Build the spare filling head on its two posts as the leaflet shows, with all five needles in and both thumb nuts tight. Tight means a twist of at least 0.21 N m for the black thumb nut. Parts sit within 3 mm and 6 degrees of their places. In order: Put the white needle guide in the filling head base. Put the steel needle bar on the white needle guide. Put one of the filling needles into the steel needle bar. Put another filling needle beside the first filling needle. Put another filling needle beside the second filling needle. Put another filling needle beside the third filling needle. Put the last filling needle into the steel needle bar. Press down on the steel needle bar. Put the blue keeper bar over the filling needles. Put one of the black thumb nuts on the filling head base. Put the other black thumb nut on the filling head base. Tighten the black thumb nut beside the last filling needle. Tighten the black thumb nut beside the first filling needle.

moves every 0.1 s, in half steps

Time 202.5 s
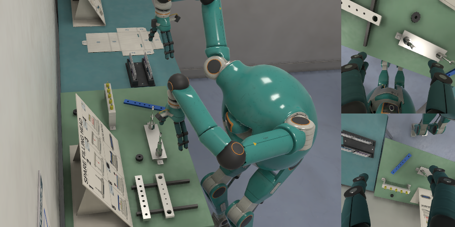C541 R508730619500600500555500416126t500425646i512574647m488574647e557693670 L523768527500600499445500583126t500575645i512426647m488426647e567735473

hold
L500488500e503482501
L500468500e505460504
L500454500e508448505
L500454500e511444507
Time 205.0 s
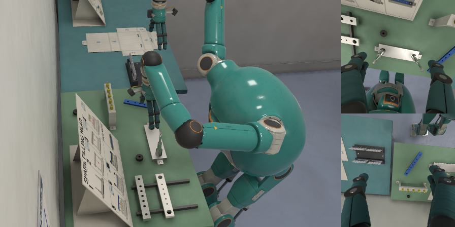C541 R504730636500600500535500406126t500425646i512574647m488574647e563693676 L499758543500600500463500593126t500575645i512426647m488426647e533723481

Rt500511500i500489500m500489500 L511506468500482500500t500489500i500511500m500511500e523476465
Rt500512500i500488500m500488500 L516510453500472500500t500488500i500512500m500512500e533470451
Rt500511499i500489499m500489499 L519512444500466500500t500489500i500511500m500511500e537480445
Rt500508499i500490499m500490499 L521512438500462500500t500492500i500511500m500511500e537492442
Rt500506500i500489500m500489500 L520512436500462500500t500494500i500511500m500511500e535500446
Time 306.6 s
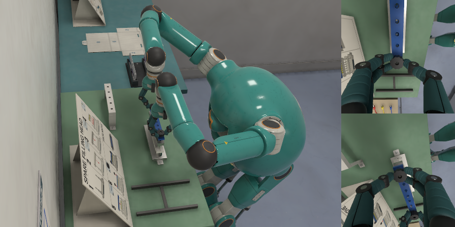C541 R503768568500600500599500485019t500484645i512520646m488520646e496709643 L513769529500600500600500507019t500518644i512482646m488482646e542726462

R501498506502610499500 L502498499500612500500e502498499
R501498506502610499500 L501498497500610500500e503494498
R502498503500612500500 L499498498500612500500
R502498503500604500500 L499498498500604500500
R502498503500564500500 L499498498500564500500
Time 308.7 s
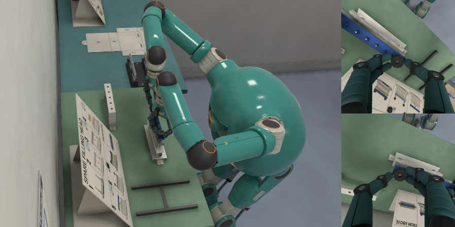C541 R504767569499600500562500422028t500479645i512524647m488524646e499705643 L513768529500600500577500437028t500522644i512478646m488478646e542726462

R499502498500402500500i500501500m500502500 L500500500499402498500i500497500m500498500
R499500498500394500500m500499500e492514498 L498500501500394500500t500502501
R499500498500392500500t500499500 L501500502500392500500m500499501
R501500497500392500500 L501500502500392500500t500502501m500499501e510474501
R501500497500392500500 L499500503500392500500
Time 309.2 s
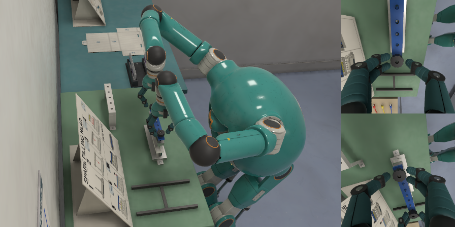C541 R504767568500600500600500506034t500474645i512526647m488525647e496709643 L513768529500600500596500527032t500525645i512475646m488476646e544721463

R501500497500392500500e492512498 L499500503500392500500m500499500
R500500500498392501500 L498500501500392500500
R502500499498392501500 L500500500500392500500
R502500499500394500500e492514495 L498500501500392500500e509474504
R502500499501394502500 L498500501500394500500
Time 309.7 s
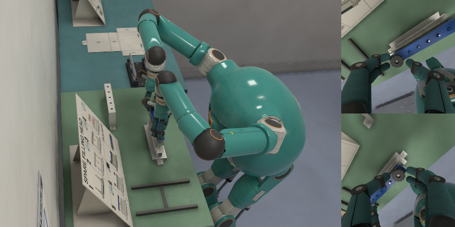C541 R504767568500600500548500587034t500474645i512526647m488525647e494714642 L512768529500600500529500596034t500526646i512475646m488475647e546715463

R502500499498392501500 L498498501500392500500
R503502501500392500500e493516497 L497500499500392500500e510476505
R503500501500392500500 L497500499500392500500
R502498499500392500500 L499500498500392500500
R500500500500392500500e493514497 L499498498500394500500e511474507
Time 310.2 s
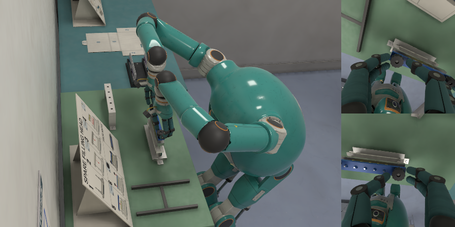C541 R504767568500600500452500588034t500474645i512526647m488525647e492718641 L512768529499600500435500576034t500526646i512475646m488475647e549709465

R501500502498392501500 L499500498499394498500
R502500503498392501500 L499500498500392500500
R501500502500394500500 L500500500500392500500e512472509
R500500500500394500500 L501500497500392500500
R501500502500392500500 L501500497500394500500
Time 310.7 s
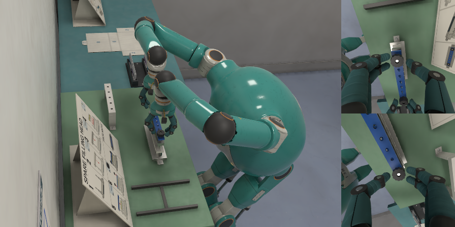C541 R504767568500600500400500507034t500474645i512526647m488525647e490723640 L512768529500600500401500486034t500526646i512475646m488475647e552701467

R501502502500392500500e493518497 L502500499500392500500
R498500501498392501500 L502498499500392500500
R498500501498392501500 L502500499499392498500e507486507
R498500501501392502500 L500500500500392500500
R498500501501394502500e495514491 L502500499500394500500
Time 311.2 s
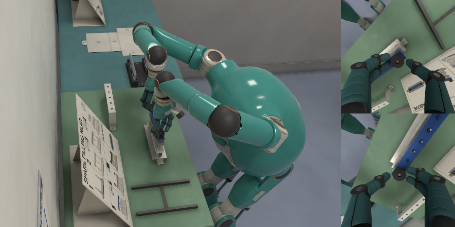C541 R504767569500600500441500419034t500474645i512526647m488525647e488728639 L512768529500600500459500409034t500526646i512475646m488475647e555696469

R498500501500394500500 L502500499500394500500
R498500501500400500500 L503500501500400500500
R500500500500436500500 L500500500500436500500
R500500500500476500500
hold
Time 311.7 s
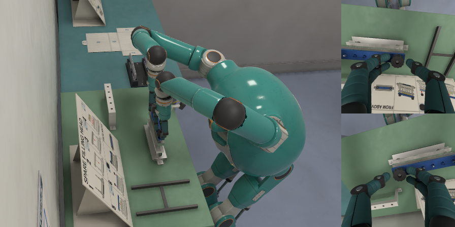C541 R504767569500600500505500400034t500474645i512526647m488525647e487732638 L512768528500600500525500403034t500526646i512475646m488475647e557692472

L500500500500500500500
hold
Rt500504500i500496500m500496500 Lt500496500i500503500m500504500
R500504500i500495500m500495500 L500502500t500495500i500504500m500505500
R500506500500502500500t500504500i500495500m500495500 L502506499500502500500t500495500
R501506502500504500500t500504500i500495500m500495500 L502506499500504500500t500495500i500504500m500505500
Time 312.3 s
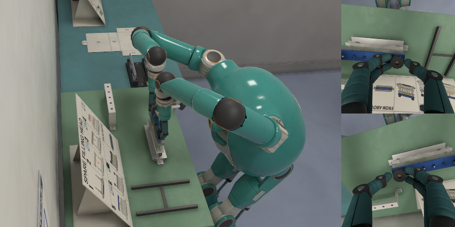C541 R504768569500600500504500400026t500478645i512521647m488521647e487732638 L513769528500600500525500403025t500521646i512479646m488479647e557692472

R501502502500506500500t500504500i500498500m500501500 L499502498500506500500t500495500i500504500m500505500
R501500502500516500500t500504501i500500499m500501500e504488507 L500500500500516500500t500499500m500499500
R501500502500532500500t500504501 L500500500500532500500t500494498i500503499m500505498
R500502500500562500500t500505498i500494498m500493498 L497500499500562500500t500483493i500512496m500513495
R500500500500590500500t500515493i500484496m500483495 L496500500500590500500t500472486i500519492m500522491
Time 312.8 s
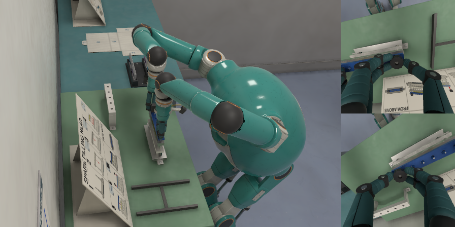C541 R504768569500600500469500405022t500482646i512521646m488522647e488730639 L512769528500600500489500401021t500518645i512481646m488480646e556694470

R502500499500606500500t500525486i500476492m500475491 L496500500500604500500t500471484i500522491m500524490
R500500500502608499500t500527485i500476491m500475490e509478506 L497500502500608500500t500471484i500522491e487524489
R500500500501606497500t500528484i500476490m500475490 L498498504500608500500t500472485
R500500500500608500500m500476490 L498498504500608500500
R500500500500608500500t500528485e508478502 L498498504500608500500
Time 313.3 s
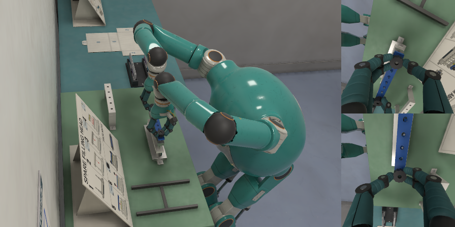C541 R505768568500600500403500474019t500483645i512519646m488519646e489726640 L512769528500600500411500455019t500517645i512481646m488481646e552702467

R500500500500608500500 L499498506501608502500
R500500500500608500500 L500498504501608502500e490520495
R498500501502608499500 L500498504500608500500
R498500501501608497500e508480502 L501498506500608500500t500474487i500520492m500522491
R498500501499608498500 L503498505500606500500t500479490i500516494m500518493
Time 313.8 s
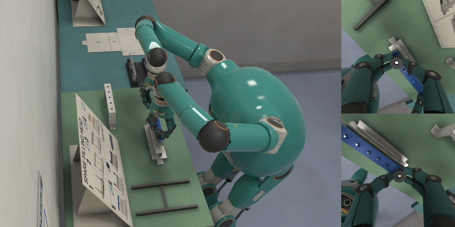C541 R505768568500600500426500568019t500483645i512518646m488519646e491720640 L511769529500600500414500551019t500517645i512481646m488481646e549709465

R498498501500608500500 L503498505500608500500
R497500502502608499500e508482502 L502498503500608500500t500476488i500519492m500521492e491520494
R497500502500608500500 L504498502501608502500t500473486i500521491m500523491
R497498502500608500500 L504498502501608502500t500474487i500520492m500522492
R498500504499608498500 L504498502500608500500t500476488i500519492m500520492e492522495
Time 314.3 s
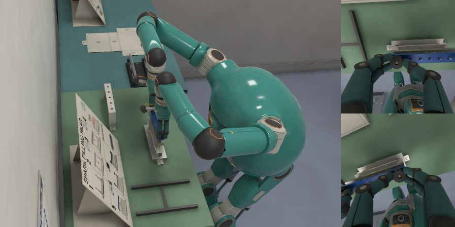C541 R504768567500600500517500599019t500483645i512518646m488519646e493716641 L512769530499600500497500600019t500517645i512481646m488481646e546715463

R498500504500608500500e511480507 L504498500500608500500t500475487i500520492m500522492
R498498504500610500500 L504498500500608500500t500472485i500522490m500524490
R498498504500602500500i500478491 L504498500500600500500e495516496
R502498499499564498500i500482492m500474489 L503498501502564499500
R505498497499524498500i500485494m500473489
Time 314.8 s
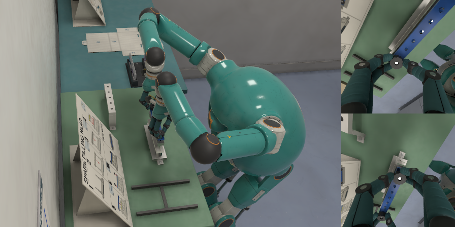C541 R503769569500600501582500558016t500484644i512512645m488522647e495712642 L513769530500600500567500574019t500517645i512481646m488481646e544720463

R506498494 L502498499500506500500
hold
hold
Rt500528485i500488495m500472488
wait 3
L503498498
hold
hold
R506498494500546500500 L503498498502548499500
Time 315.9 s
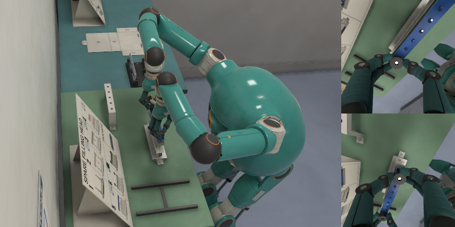C541 R503769569500600500582499557016t500484644i512512645m488522647e495712643 L513769529500600500568500574019t500517645i512481646m488481646e544720463

R506498494500584500500 L503498498502586499500
R505498492498564501500i500491496m500470487 L503498498500566500500
hold
R504496488498506501500t500525486i500490494m500472489
hold
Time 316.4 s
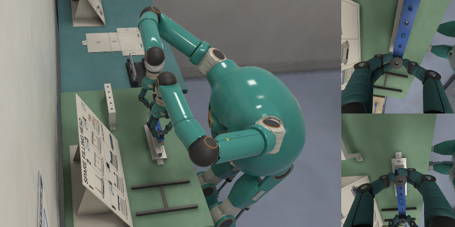C541 R503769570500600501598500520011t500486644i512505643m488523647e496711643 L513769529500600499592500540019t500517645i512481646m488481646e543723462

hold
R504498488497546499500i500498499m500471489e505488497 L502498496503548501500
R505498490497584499500i500504503m500470488e511480498 L502498496503588501500
R505498490498566501500i500500501m500469488e506486499 L502498496500568500500
Ri500502502m500467487
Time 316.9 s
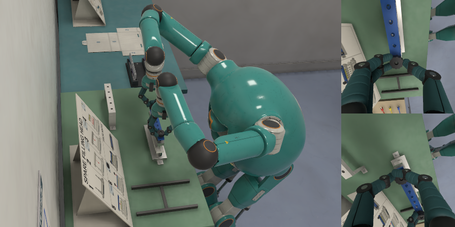C541 R503769570500600501598500480006t500487643i512495637m488525648e497709643 L513769529500600500600500502019t500517645i512480646m488481646e543726462

R504498491
hold
L500498500502510499500t500473486i500524490
Rt500525486i500504503m500466486 L500498500502548499500e499506498
L500498500501582502500
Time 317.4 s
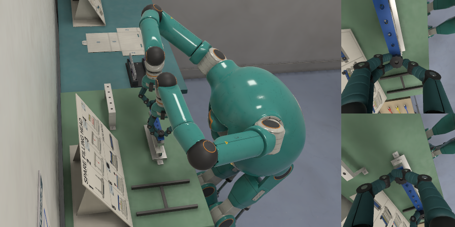C541 R503769570500600501598500479006t500487643i512495637m488525648e497709643 L513769528500600500599499486019t500517645i512480646m488483646e542726462

L501498502501564502500i500525490m500520492
Lt500472486i500527489m500517493
Li500528488m500513494
hold
Rt500519491m500474491 Lt500479490i500522492m500510496
Rt500507497i500501501m500491498 Lt500493497i500508498m500503499
Rt500499500i500501500m500501500 Lt500501500i500499500m500499500
R504496491t500498500i500503500m500502500 L506496510t500502500i500498500m500498500
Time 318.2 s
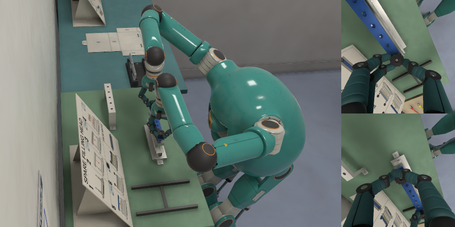C541 R503769570500600501598500478008t500485644i512494637m488526648e497709644 L512769527500600499591500459019t500518645i512477646m488486646e542728462

R504492491t500497500i500505501m500503500 L505492509t500503500i500497500m500497499
R502470492t500497500i500506502m500504500 L505470509502502499500t500503500i500497500m500498499e509460506
R504442495t500486501i500530508m500510499 L507446500t500512500i500490500m500487499e517446504
R510424520t500486501i500531509m500507499 L518428480t500512500i500493500m500486500e530446491
R513424548i500527507m500502499 L533426461t500509500i500496500m500488501e548444475
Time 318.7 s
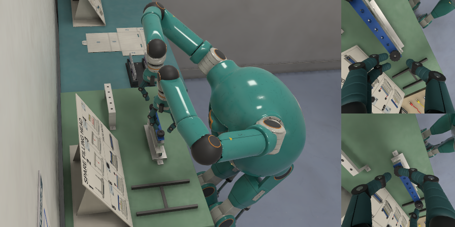C541 R504758571500600500598500478034t500474645i512515643m488535647e500706645 L515759527500600500591500458040t500529645i512470647m488474646e546719462

R516434572500500500500i500515503m500497499 L545434444m500495501e564452459
R520454586i500507501 L555452433e568476447
R517470574i500504501m500497500 L551470441e556492454
R512478554 L537478456
R506490529t500499500m500499500 L519490477
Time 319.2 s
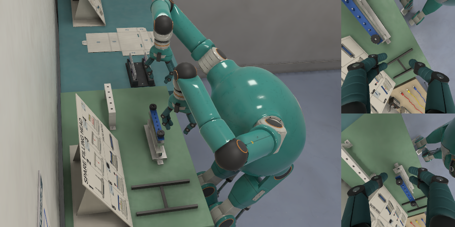C541 R509746589500600500598500478045t500469645i512530647m488532647e509706662 L527747512500600501591501459046t500532645i512469647m488469647e561712450

hold
hold
R500500500
L500500500
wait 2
L497502499
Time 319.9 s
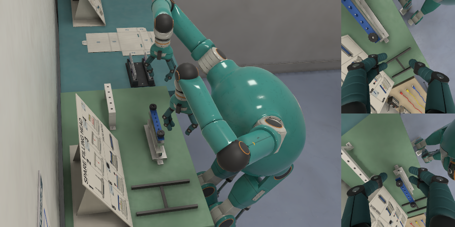C541 R509746590500600500598500478045t500468645i512530647m488531647e509707662 L527746511500600500591500459046t500532645i512469647m488469647e562712450

hold
hold
hold
hold
hold
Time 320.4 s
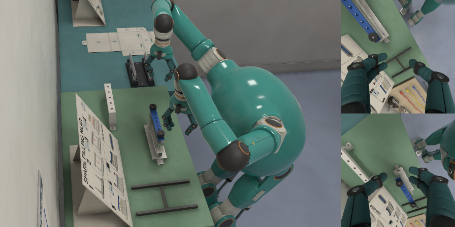C541 R509746590500600500598500478045t500468645i512530647m488531647e509707662 L527747511500600500591500459046t500532645i512469647m488469647e561712450

hold
hold
hold
hold
hold
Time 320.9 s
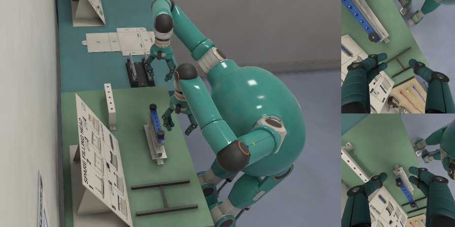C541 R509746590500600500598500478045t500468645i512530647m488531647e509707662 L527747511500600500591500459046t500532645i512469647m488469647e561712450

done
